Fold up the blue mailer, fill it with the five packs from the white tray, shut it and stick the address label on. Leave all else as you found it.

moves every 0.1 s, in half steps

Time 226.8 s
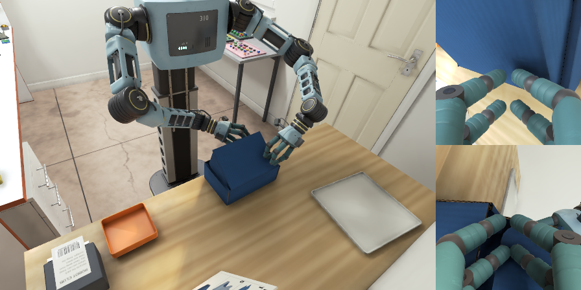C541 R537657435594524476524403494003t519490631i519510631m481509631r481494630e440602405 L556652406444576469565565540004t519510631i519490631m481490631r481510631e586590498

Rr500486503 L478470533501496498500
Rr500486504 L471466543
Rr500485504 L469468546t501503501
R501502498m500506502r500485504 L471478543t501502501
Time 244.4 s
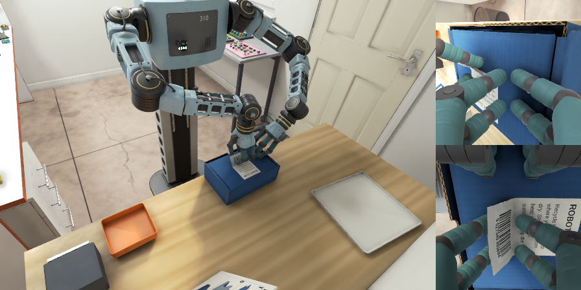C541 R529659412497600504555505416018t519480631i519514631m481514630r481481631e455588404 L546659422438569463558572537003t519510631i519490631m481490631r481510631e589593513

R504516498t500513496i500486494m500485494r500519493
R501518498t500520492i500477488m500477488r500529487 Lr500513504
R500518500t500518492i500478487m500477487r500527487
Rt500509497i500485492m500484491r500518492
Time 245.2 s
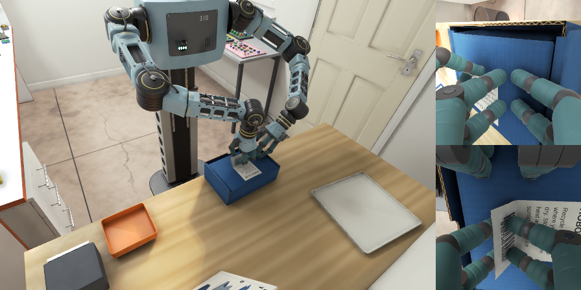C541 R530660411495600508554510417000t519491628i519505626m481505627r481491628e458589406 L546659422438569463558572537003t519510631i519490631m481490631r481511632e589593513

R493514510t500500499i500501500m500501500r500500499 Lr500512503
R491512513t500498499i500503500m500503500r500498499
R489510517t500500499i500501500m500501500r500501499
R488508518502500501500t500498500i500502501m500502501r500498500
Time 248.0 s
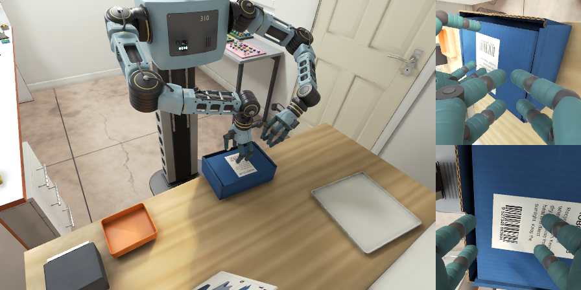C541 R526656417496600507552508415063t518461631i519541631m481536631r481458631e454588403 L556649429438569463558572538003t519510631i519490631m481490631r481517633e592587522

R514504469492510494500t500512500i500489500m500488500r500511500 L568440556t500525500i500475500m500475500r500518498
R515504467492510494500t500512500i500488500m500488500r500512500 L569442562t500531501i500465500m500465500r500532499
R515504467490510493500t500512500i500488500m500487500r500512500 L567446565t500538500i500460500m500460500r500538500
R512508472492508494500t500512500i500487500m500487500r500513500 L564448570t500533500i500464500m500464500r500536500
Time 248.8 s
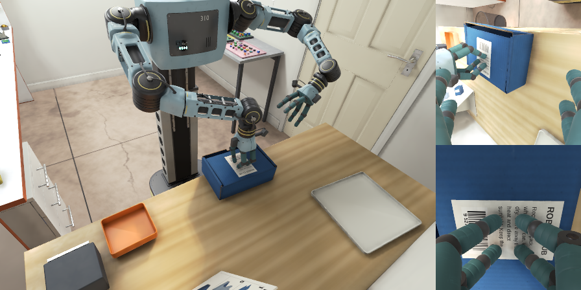C541 R531660409500600500545500411012t518486631i519515632m481514632r481485632e456589404 L577633449438569463558572538111t519566631i519435631m481435631r481565632e592573540

R496512499t500505499i500495498m500494498r500505498
R494502501t500501500i500498500m500499500r500503500
R496486502r500501500
R496478502t500486500i500513500m500514500r500488500e502486494
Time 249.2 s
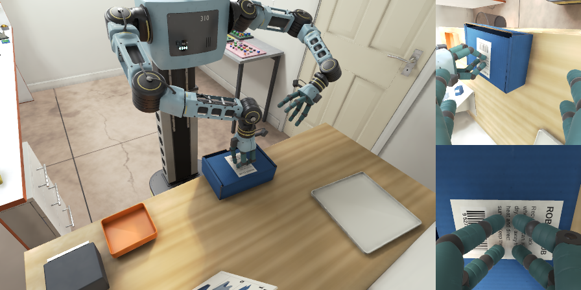C541 R531660409500600500545500411007t518489631i519512631m481512631r481488631e455589404 L578633449438569463558572538111t519566631i519434631m481434631r481566631e592573540

R496478502t500481500i500519500m500520500r500482500
R496488502i500517500m500517500
hold
hold
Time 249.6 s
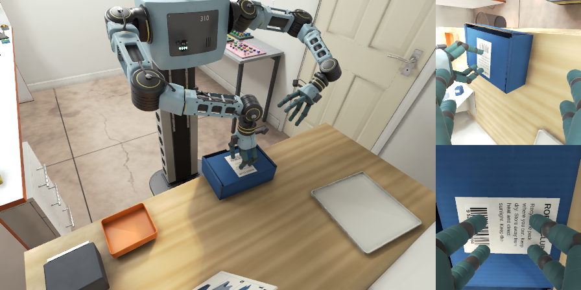C541 R530657409500600500545500411042t519471631i519529631m481529631r481472631e455587403 L578632449438569463558572538111t519566631i519434631m481434631r481566631e592573541

hold
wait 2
R496504502
R497512501
R497518501
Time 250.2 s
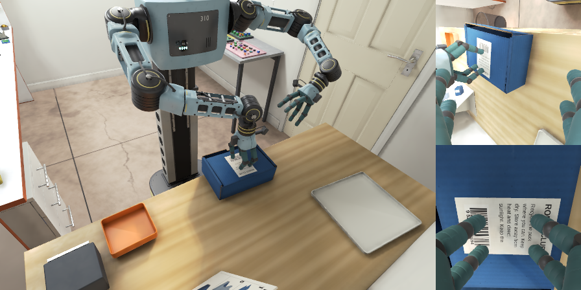C541 R530658409500600500545500411044t519470631i519530631m481530631r481470631e455588403 L578632449438569463558572538111t519566631i519434631m481434631r481566631e592573541

R497522501
R497518501
R497512501
R497502501
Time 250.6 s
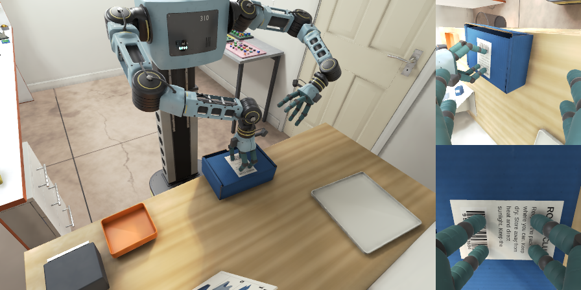C541 R530660409500600499545499411043t519470631i519530631m481530631r481470631e456589404 L578632449438569463558572538111t519566631i519434631m481434631r481566631e592573540

R497486501
R497478501t500488500i500514500m500514500r500488500
R497478501t500482500i500520500m500520500r500482500
Ri500517500m500517500
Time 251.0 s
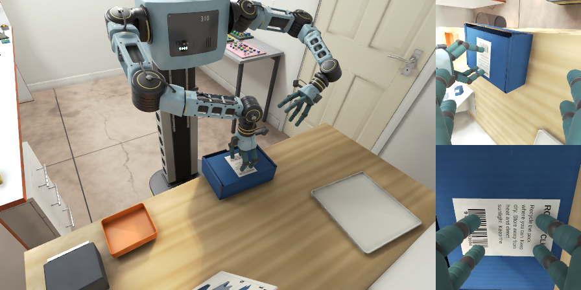C541 R531658409500600500545500411061t518461631i519539631m481539631r481463631e455588403 L578633449438569463558572538111t519566631i519434631m481434631r481566631e592573540

hold
Ri500503500m500503500
hold
hold
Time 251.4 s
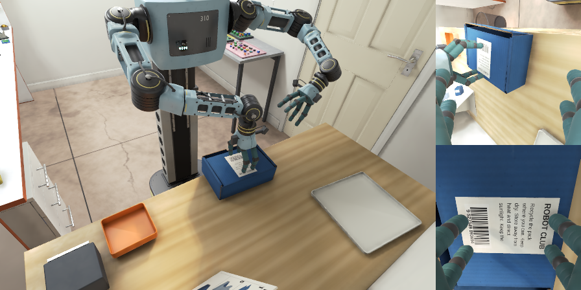C541 R530657409500600500545500411079t518452631i519548631m481548631r481453631e455588403 L578632449438569463558572538111t519566631i519434631m481434631r481566631e592573541

hold
R496504502
R497512501
R497518501
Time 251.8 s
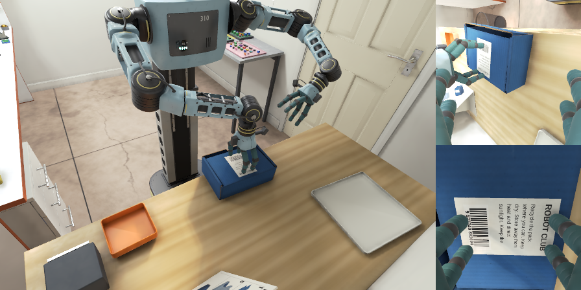C541 R530659409500600500545500411080t518452631i519548631m481548631r481452631e455588403 L578632449438569463558572538111t519566631i519434631m481434631r481566631e592573541

R497522501
R497520501
hold
R501510496
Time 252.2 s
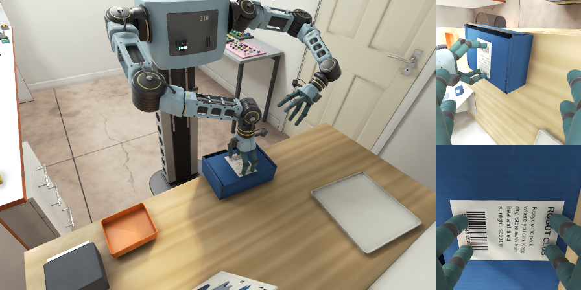C541 R530660409501600499545499411080t518452631i519549631m481548631r481452631e456589404 L578632449438569463558572538111t519566631i519434631m481434631r481566631e592573540

R506510487502496501500
R513508477502494501500
R516508472503490502500
R517508471503490502500
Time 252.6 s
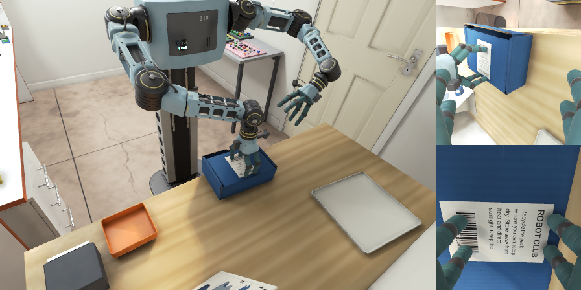C541 R533660405500600499548499412078t518451631i519546631m481546631r481451631e458589405 L578632449438569463558572538111t519566631i519434631m481434631r481566631e592573540

R516508470503490502500m500502500
R517510468502492501500i500504500
R518510466502492501500i500506500
R515506474500492500500i500504500
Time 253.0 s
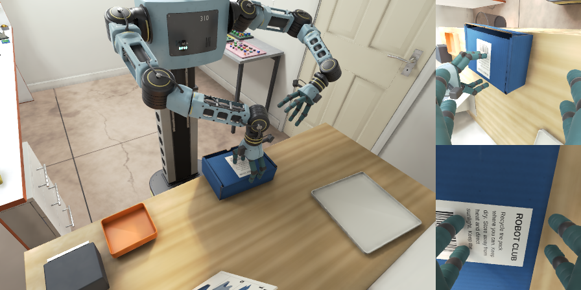C541 R536661401499600501552501415083t518449631i519548631m481548631r481449631e462588407 L578633449438569463558572538111t519566631i519434631m481434631r481566631e592573540

Rt500504501i500501500r500504501
Rt500505501i500495500m500496500r500507501
Rt500509501i500489500m500490500r500512501
Rt500513501i500483500m500484500r500519501
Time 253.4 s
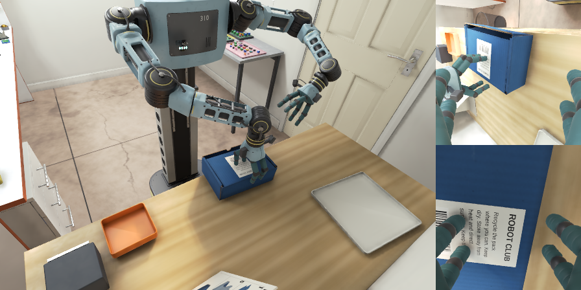C541 R537661400499600501554501416080t519449631i519545631m481545631r481449631e463588408 L578632449438569463558572538111t519566631i519434631m481434631r481566631e592573540

Rt500513501m500486500r500519501
Rt500508500i500495500m500495500r500512500
Rt500503500i500503500m500503500r500506500
Rt500499500i500507500m500507500r500501500
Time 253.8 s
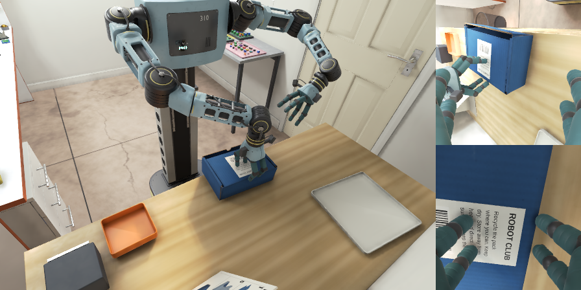C541 R537661399499600501554502416063t519457631i519536631m481536631r481457631e463588408 L578632449438569463558572538111t519566631i519434631m481434631r481566631e592573540

Rt500498500i500508500m500508500r500500501 L498500496
Rt500498500i500507500m500507500r500499500
Rt500498500i500505500m500506500r500499500
R497506501i500504500r500499500
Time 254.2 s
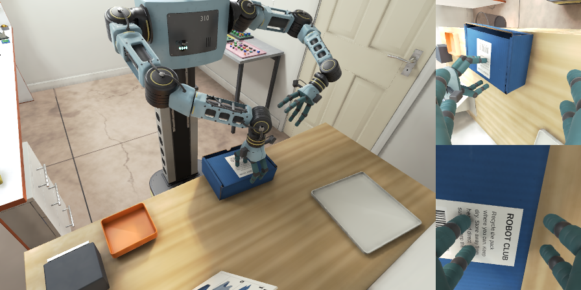C541 R537661399499600501554502416072t519455631i519543631m481543631r481455631e463588408 L578633449438569463558572538111t519566631i519434631m481434631r481566631e592573540

Rt500498500i500503500m500503500r500499500
Rm500502500
R496502502i500502500m500502500r500498500
R496486502
R495468504e492482487
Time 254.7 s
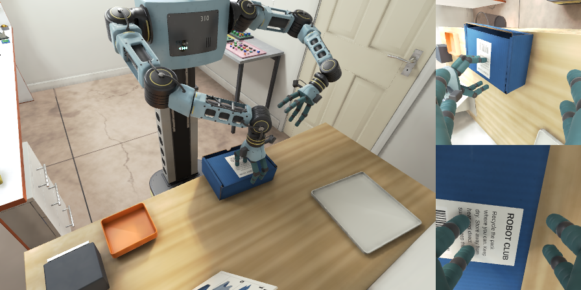C541 R537660399499600501554501416076t519454631i519546631m481546631r481454631e463588408 L578633449438569463558572538111t519566631i519434631m481434631r481566631e592573540

R490454510495500497500t500498500i500502500m500502500r500498500e483476479
R483452522492500494500t500505500i500496500m500496500r500506500
R465460544485500490500r500506500
R448470566478500485500
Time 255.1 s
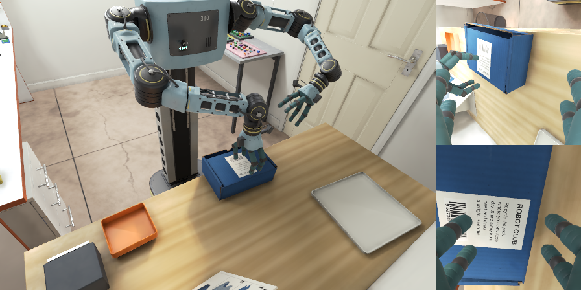C541 R534653403504600494554493416070t519457631i519543631m481544631r481458631e458584403 L578633449438569463558572538111t519566631i519434631m481434631r481566631e592573540

R430482593474500482500t500505500i500496500m500496500r500506500
R419490609469500479500t500505500i500496500m500496500r500505500e442500475
R413496617467500478500t500505500i500496500m500496500r500505500e460502485
R415502619464500478500t500505500i500495500m500496500r500505500
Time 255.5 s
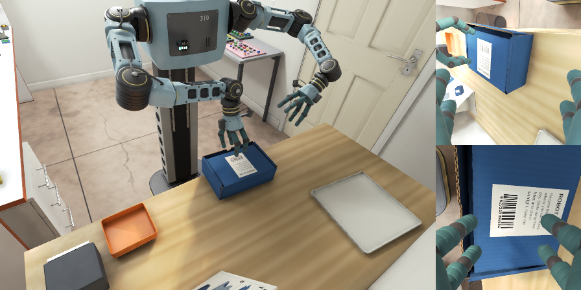C541 R521651420516596475552471420061t519463631i519540631m481540631r481463631e447584398 L578633449438569463558572538111t519566631i519434631m481434631r481566631e592573540

R421520609459500475500t500505500i500495500m500496500r500505500
R434540593454500471500t500505500i500495500m500495500r500505500
R452564571454500469500t500505500i500495500m500495500r500505500
R467578548456500468500t500505500i500495500m500495500r500505500
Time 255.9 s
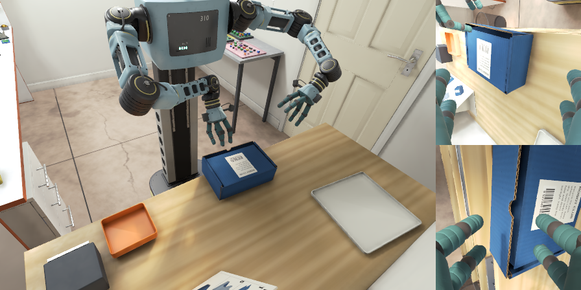C541 R512658434530582451545443431050t519468631i519534631m481535631r481468631e449591402 L578633449438569463558572538111t519566631i519434631m481434631r481566631e592573540

R485580522465500474500t500505500i500495500m500495500r500505500e532554546
R501572498475500483500t500505500i500495500m500495500r500505500e524536533
R512552479487500491500t500505500i500495500m500495500r500505500
R519532469t500505500i500495500m500494500r500505500
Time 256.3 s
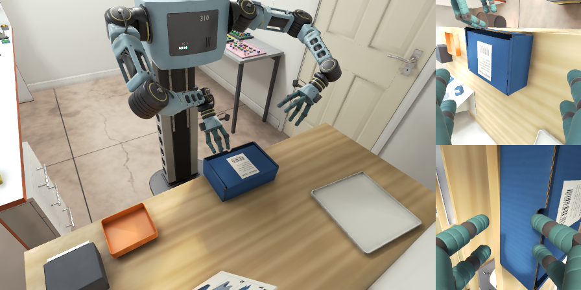C541 R512668434537571440538430440040t519473631i519530631m481534631r481473631e454599408 L578633449438569463558572538111t519566631i519434631m481434631r481566631e592573540

R520518463498498499500t500505500i500494500m500499500r500505500
R523512455t500505500i500494499m500500499r500505500
R524510454t500505500i500494499m500500499r500505500
R526506455504500501500t500505500i500494500m500500499r500505500e496482488
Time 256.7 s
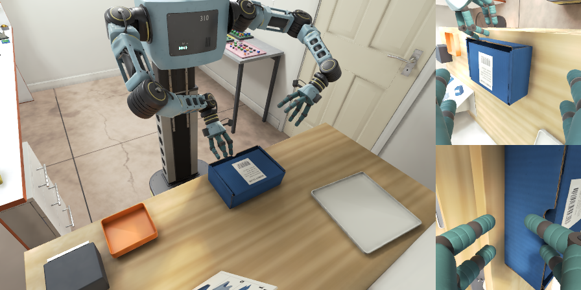C541 R516670427538570439538428442026t519480631i519523631m481543631r481479631e453598407 L578633449438569463558572538111t519566631i519434631m481434631r481566631e592573540

R524502458t500505500m500499500r500505500e499480487
R523500460t500505500i500496500m500498501r500505500
R515500471t500505500i500495500r500504500
Rt500505500i500495500m500498501r500505500
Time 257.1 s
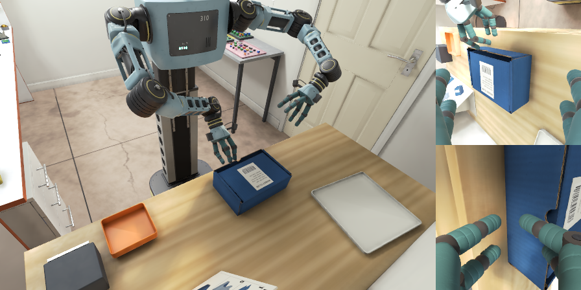C541 R520671422538570440538429441017t519485631i519519631m481545631r481484631e453595406 L578633449438569463558572538111t519566631i519434631m481434631r481566631e592573540

Rt500505500i500495500m500499500r500504500
Rt500503500i500495500m500499500r500504500
Ri500495500r500504500
Rt500503499i500495499m500493501r500504499
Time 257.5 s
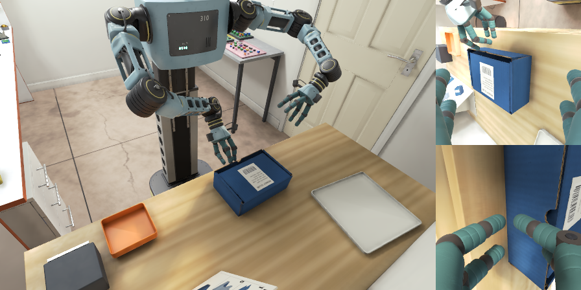C541 R520671421538570440538429441006t519490631i519512631m481545631r481489631e453595406 L578633449438569463558572538111t519566631i519434631m481434631r481566631e592573540

Rt500505498i500493497m500489500r500507497
hold
Rm500490500r500504498
Ri500498499
Ri500499499
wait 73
R495500504
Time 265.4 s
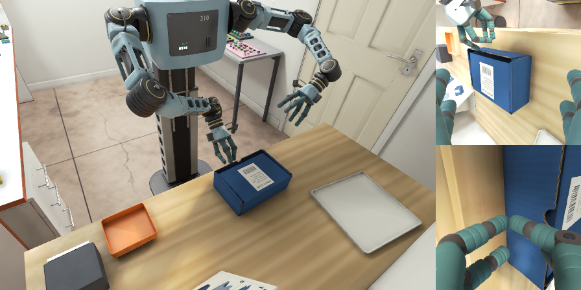C541 R520670421538570440538429441000t519494629i519508629m481544631r481494628e453595405 L578633449438569463558572538111t519566631i519434631m481434631r481566631e592573540

R482494516
R464484529502498501500
R444472522502492501500t500502499i500496499m500492500r500503499
R429462505500486500500t500503499i500494499m500493500r500504499e453466463
